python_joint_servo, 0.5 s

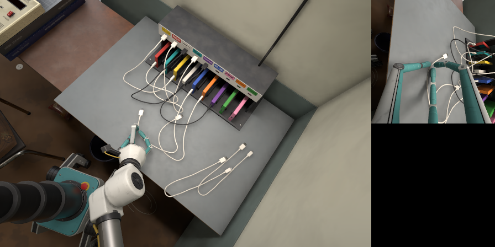R joints -48 52 -7 131 2 -28 93, 360 -283 21, 66 27 -70, 65 -67 36, 9, tips 0 -14 198, 8 4 197, -9 5 198. Torso joints 465. Base. Camera 180 -464 841, 32 3 -95, 33 -94 8
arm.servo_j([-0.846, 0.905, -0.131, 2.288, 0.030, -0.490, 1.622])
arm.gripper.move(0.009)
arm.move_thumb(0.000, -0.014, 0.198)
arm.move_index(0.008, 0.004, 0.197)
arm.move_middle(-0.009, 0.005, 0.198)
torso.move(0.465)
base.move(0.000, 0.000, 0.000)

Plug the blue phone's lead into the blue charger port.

arm.servo_j([-0.775, 0.759, -0.136, 2.360, 0.016, -0.671, 1.728])
arm.gripper.move(0.014)
arm.move_thumb(0.000, -0.014, 0.199)
arm.move_index(0.011, 0.007, 0.199)
arm.move_middle(-0.012, 0.007, 0.199)
